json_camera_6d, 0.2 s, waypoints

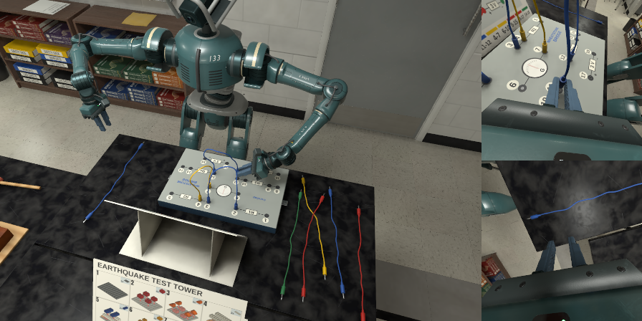R -554 -143 1340, 12 71 69, -33 68 -65, 26. L -4 47 1324, -84 31 45, 9 -73 68, 12. Base. Camera 1883, 2 -68 -73
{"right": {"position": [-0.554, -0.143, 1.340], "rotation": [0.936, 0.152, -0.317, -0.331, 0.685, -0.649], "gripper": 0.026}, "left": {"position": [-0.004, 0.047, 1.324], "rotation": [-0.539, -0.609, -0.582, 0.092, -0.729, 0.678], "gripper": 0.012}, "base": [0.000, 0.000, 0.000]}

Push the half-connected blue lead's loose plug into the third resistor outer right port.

{"right": {"position": [-0.554, -0.142, 1.340], "rotation": [0.936, 0.152, -0.318, -0.331, 0.685, -0.649], "gripper": 0.026}, "left": {"position": [-0.005, 0.050, 1.329], "rotation": [-0.539, -0.609, -0.582, 0.091, -0.729, 0.678], "gripper": 0.000}, "base": [0.000, 0.000, 0.000]}
